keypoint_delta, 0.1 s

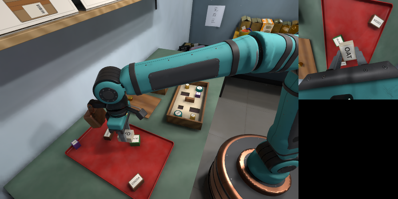R -124 458 332, 0 100 -1, -14 -1 -99, 39. Base. Camera 584, -5 66 75, 100 7 0

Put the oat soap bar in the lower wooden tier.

R516499563495500463505501540 B500500500
